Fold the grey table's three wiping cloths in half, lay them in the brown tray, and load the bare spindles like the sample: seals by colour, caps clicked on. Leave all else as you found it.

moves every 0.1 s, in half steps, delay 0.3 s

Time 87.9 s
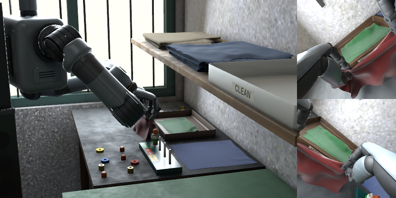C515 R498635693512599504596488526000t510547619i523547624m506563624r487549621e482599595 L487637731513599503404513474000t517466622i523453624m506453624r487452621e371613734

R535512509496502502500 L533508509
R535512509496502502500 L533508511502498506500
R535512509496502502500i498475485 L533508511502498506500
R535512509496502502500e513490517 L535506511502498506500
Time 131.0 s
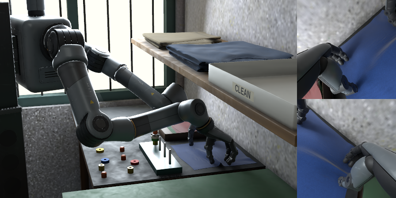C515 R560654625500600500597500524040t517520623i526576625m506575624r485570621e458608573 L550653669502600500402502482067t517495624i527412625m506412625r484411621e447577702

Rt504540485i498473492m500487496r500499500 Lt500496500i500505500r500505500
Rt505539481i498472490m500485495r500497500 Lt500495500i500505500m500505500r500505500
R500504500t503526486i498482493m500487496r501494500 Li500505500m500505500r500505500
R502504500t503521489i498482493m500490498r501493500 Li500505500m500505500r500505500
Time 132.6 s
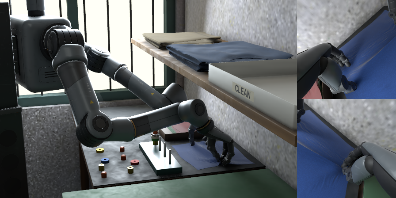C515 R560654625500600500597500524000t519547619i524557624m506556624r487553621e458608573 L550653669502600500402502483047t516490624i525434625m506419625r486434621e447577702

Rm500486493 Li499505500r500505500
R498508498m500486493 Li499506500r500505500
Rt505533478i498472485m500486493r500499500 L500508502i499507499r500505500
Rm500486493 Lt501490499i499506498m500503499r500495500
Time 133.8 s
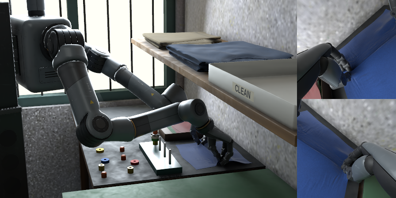C515 R560654625500600500597500524000t518550619i524554625m506553624r487549621e458608573 L550654669502600500402502482001t515463620i524451623m506438621r486441621e446577702

Rt506531479 Lt509464480i498527484m500506499r501506500
Lt509464479m500507499
L500506502t509464479m500507498
Rt506531478 Lt510464478
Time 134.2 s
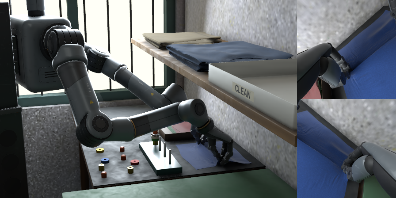C515 R560654625500600500597500524000t518550619i524554625m506553624r487548621e458608573 L550653669502600500402502482000t514460620i524453624m506444620r487449622e446577702

Lt510463478
Lm500507497
hold
hold
L502508504
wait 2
R500502498500500500500 L500502504
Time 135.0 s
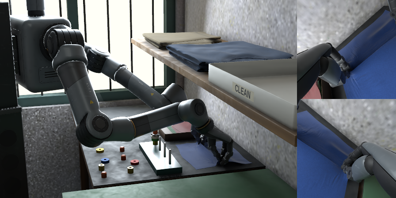C515 R560654625500600500597500524000t518550619i524554625m506553624r487548621e458608573 L550653669502600500402502482000t513459620i524452624m506445621r487452621e446577702

R500496498500500498500 L500496504502498498500
R500488500500500494500 L500488504502498494500e508486529
R498478500503500492500 L496480502502500494500e507476537
R496470500503500490500 L494472502501500492500
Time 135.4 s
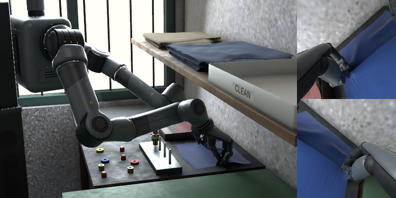C515 R560654625500600500597500524000t518550619i524555625m506553624r487548621e458608573 L550653669502600500402502482000t513459620i524452624m506445621r487452621e446577702

R496466498503500490500 L494468500501498490500
R496466498503500488500 L494468502503498490500
R496468500503500488500 L494468502503498490500
R494470502503500488500 L492468499503498488500
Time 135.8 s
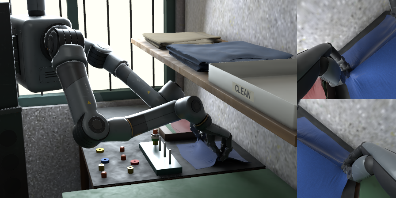C515 R559649625506600502597493524000t518550619i524555625m506553624r487548621e455608572 L549648669508600502402508482000t513458620i524452624m506445622r487452621e448574709

R494468500503500486500 L492468499503498488500
R494468500503500486500 L492470501503498486500
R492468501503500486500 L490470501503498486500
R492470501503500484500 L490470501503498486500
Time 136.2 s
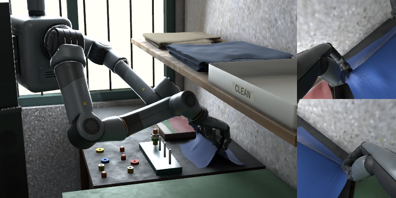C515 R559642625515599504596484524000t518550619i524555625m506553624r487548621e452608570 L548641669516599504403517480000t513458620i524452624m506445622r487452621e448572716

R492470501503498484500 L490470503503498486500
R492470501503498486500 L490470503503498486500
R492468501503500486500 L490470503503498486500
R490470505503500486500 L490472505503498486500
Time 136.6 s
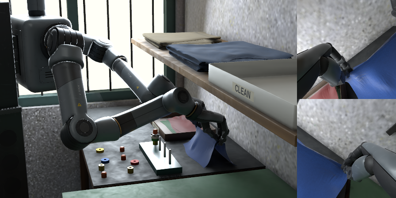C515 R557635625526596507593473524000t518550619i524555625m506553624r487548621e447609569 L546634669526596506406527479000t513458620i524452624m506445622r487452621e447570722

R489472507503500486500 L487472507503498486500
R487474509503500488500 L485474509503498488500
R487474511503500488500 L485474511503498488500
R485474511503500490500 L487474513503496488500
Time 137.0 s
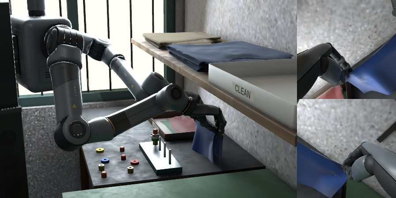C515 R556628626537592510589462523000t518550619i524555625m506553624r487548621e441610569 L544627670537592509410539479000t513458620i524453624m506445622r487452621e446569727

R485476511503500490500 L485474511503498490500
R487478509503500490500 L487476511503498490500
R489480509503500490500 L489480511503498492500
R491486507 L491486509502498494500
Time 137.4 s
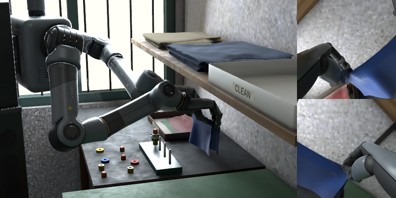C515 R553622629543589512586455523000t517550619i524555625m506553624r487548621e437611571 L542622672544589512414546478000t513458620i524453624m506445622r487452621e445569731

R494490504500500496500 L494490506
R498494502 L498496502500498498500e502492502
L500498502
hold
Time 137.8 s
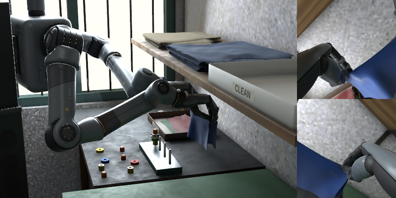C515 R551619631548587513584450522000t517550619i524555625m506553624r487548621e434612572 L540618674549586513417551478000t512458620i523453624m506444622r487452621e444568734

hold
hold
hold
hold
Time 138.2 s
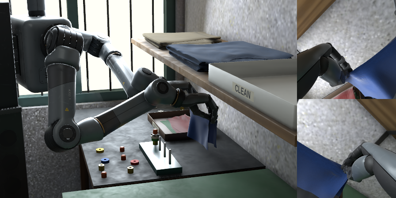C515 R551618631549586513583449522000t517550619i524555625m506553624r487548621e434613573 L540617674549586514417551477000t512458620i523453624m506444622r487452621e444567734

hold
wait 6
R498500506 L496500506
R495500514 L493498513
R490498523 L490498525
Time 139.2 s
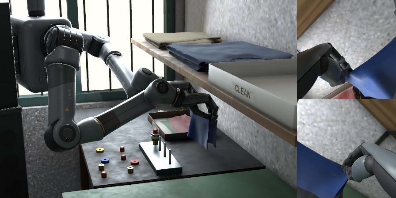C515 R551618631549586513583449522000t517550619i524555625m506553624r487548621e434613573 L539618674549586514417551477000t512458620i523453624m506444622r487452621e444567734

R488498531 L487498533
R485498537 L485498539
R483496543e500508520 L483496543
R482496545500500498500 L482496545500502500500
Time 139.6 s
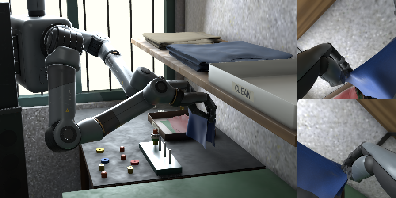C515 R549618635549586513583449522000t517550619i524555625m506553624r487548621e433614576 L538617679549586514417551477000t512458620i523453624m506444622r487452621e442567739

R483498543 L483498543e479488536
R483498543 L483498543e477488536
R484498545 L482498545e475488536
R484498545 L482498545e473492534
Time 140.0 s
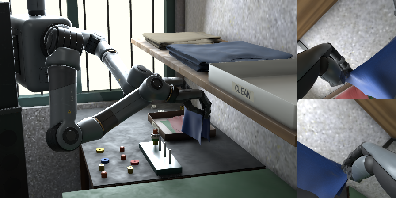C515 R545617645550586513583449522000t517550619i524555625m506553624r487548621e433617581 L534617688549586513417551478000t512458620i523453624m506444622r487452621e437565747

R482498545 L482498545e473492532
R483496543 L482496545e473486532
R483498543 L480496545
R481498543 L481496543500500498500
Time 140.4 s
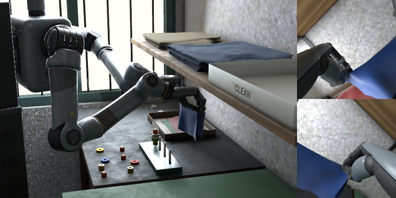C515 R542617655550586513583448522000t517550619i524555625m506553624r487548621e434619587 L530616698549586513417551478000t512458620i523453624m506444622r487452621e432563755

R479498542 L479500542
R477498540e507502509 L475498540
R473498538e517498493 L471498538500500502500
R471500536e510500499 L469500536
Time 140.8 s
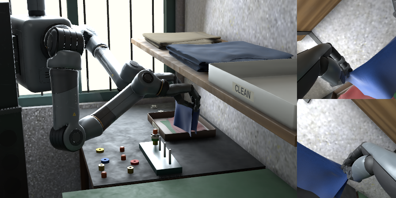C515 R538616663550586513583448522000t517550619i524555625m506553624r487548621e434620592 L527615706550586513417552478000t512458620i523453624m506444622r487452621e427561760

R469500534e499504512 L469500534
R469500536e506502506 L469500536
R469498538e516498499 L467500538
R469500536500500502500e512500505 L467500536
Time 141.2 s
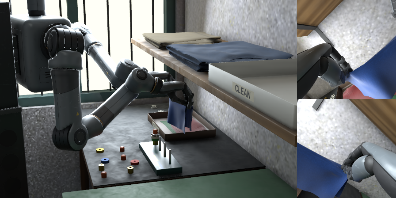C515 R531616672550586513583448522000t517550619i524555625m506553624r487548621e435621594 L520615715549586513417551478000t512458620i523453624m506444622r487452621e417559767

R469502534e503504514 L469500534500500502500
R467500534e509502511 L469500536
R467498536e520500506 L467500536
R467500534500500502500e515502509 L465500533
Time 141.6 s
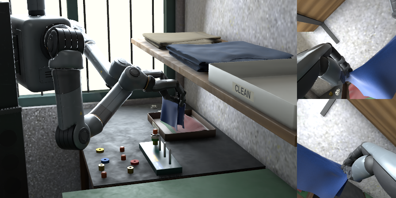C515 R525616679550586513583449522000t517550619i524554625m506553624r487548621e437620595 L513615722549586513417551478000t512457620i523453624m506444622r487452621e411557771

R467502532 L467500532
R466504525 L466504527500500502500
R464504521500498504500e502500504 L462506521e465484509
R461506513500498506500e514498495 L461506513498500506500e469484508
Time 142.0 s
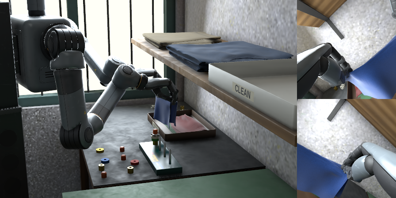C515 R517616687549586513583449522000t517550619i524554625m506553624r487548621e440621599 L506615730549586513417551478000t512457620i523453624m506444622r487452621e399554775

R460510505499500508500e504498494 L461508505497500508500e471488506
R458512499497500508500 L458512501497500508500
R456512499497500508500 L456512499497500508500
R456514497497500510500 L454514496497500510500
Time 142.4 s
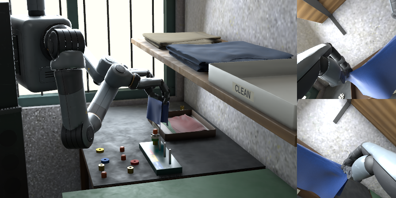C515 R510618690547588513585452523000t517550619i524554625m506553624r487548621e441621599 L498617733546588512415548478000t512457620i523453624m506444622r487452621e394552777

R458514495497500510500 L456514495499500510500
R462512495497500508500 L462512495499500508500
R466512495500500506500 L466510495498498506500
R474508498500500504500 L474508498498498504500
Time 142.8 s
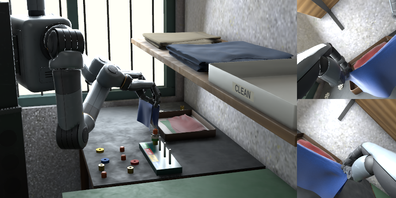C515 R500621690541591511587458524000t517550619i524554625m506553624r487548621e436621598 L488620732541591511412542477000t512457620i523453624m506444622r487452621e387550778

R482506499498500504500 L482506499500500504500
L492504499
L498502500e502496500
Le504494500
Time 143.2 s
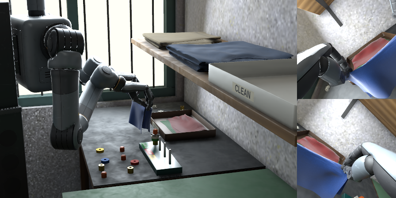C515 R493623689537592510589462524000t517550619i524554625m506553624r487548621e432621597 L481622732537592510411538476000t512457620i523453624m506444622r487452621e382550778

hold
hold
hold
hold
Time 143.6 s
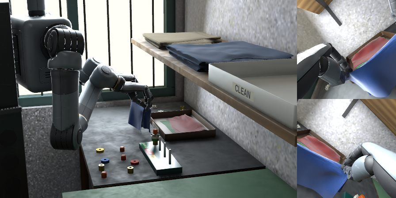C515 R493623689537593510589462524000t517550619i524554625m506553624r487548621e431621597 L481622731536593510410538477000t512457620i523453624m506444622r487452621e383549778

hold
hold
hold
hold
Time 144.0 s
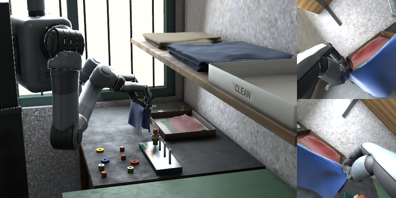C515 R493623689537593510589462524000t517550619i524554625m506553624r487548621e431621597 L481622731536593510410538477000t512457620i523453624m506444622r487452621e383549778

hold
hold
hold
hold
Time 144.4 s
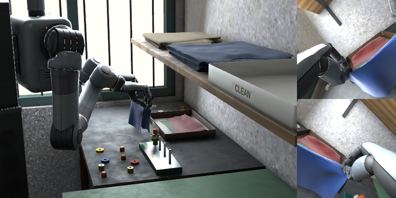C515 R493623689537593510589462524000t517550619i524554625m506553624r487548621e431621597 L481622732536593510410538477000t512457620i523453624m506444622r487452621e383549778

hold
hold
hold
hold
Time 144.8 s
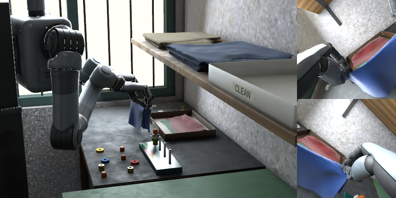C515 R493623689537593510589462524000t517550619i524554625m506553624r487548621e431621597 L481622731536593510410538477000t512457620i523453624m506444622r487452621e383549778

Le482526499
Le468544498
R498500500 L498500500e466554493
Le467554491
Le465554489
Le467556485
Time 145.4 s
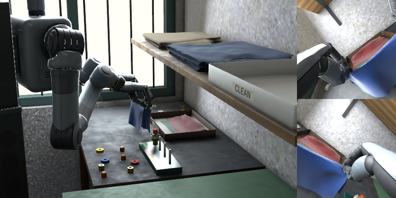C515 R493623689537593510589462524000t517550619i524554625m506553624r487548621e431621597 L481622732536593510410537476000t512457620i523453624m506444622r487452621e379554778

L500502498e467558483
Le468562477
Le468562473
L500500500500500500500e468564467
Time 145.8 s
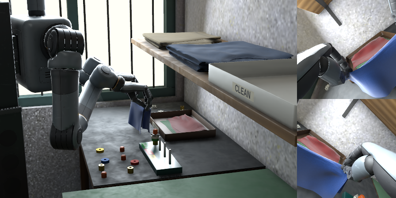C515 R493623689537593510589462524000t517550619i524554625m506553624r487548621e431621597 L481622731536593510410537476000t512457620i523453624m506444622r487452621e372566775

Le469568461
L500500498e471568456
Le472570450
Le474570442
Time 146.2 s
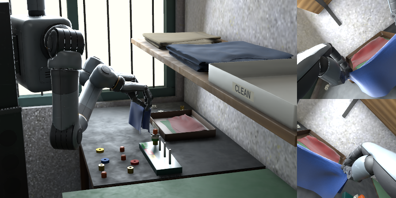C515 R493623689537593510589462524000t517550619i524554625m506553624r487548621e431621597 L481622732536593510410537476000t512457620i523453624m506444622r487452621e364582768

Lt511466479e477568436
Le485546455
hold
Lt512470480m500511495
